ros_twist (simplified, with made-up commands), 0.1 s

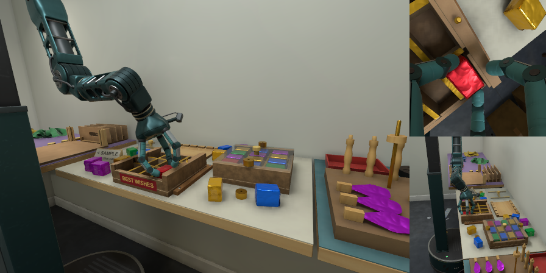R 89 -453 72, -2 -41 -91, -89 -42 20, 46, tips 0 -36 152, 18 10 148, -32 18 152. Base. Camera -318 -777 261, 87 44 -21, 44 -90 -4

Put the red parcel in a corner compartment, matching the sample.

twist: {linear: {x: 0.000, y: 0.000, z: -0.004}, angular: {x: 0.00, y: 0.00, z: 0.00}}
gripper: {position: 0.031}
thumb: {thumb_x: 0.000, thumb_y: -0.054, thumb_z: 0.015}
index: {index_x: 0.000, index_y: 0.000, index_z: 0.000}
middle: {middle_x: -0.065, middle_y: 0.045, middle_z: 0.028}
cmd_vel: {linear: {x: 0.000, y: 0.000}, angular: {z: 0.00}}
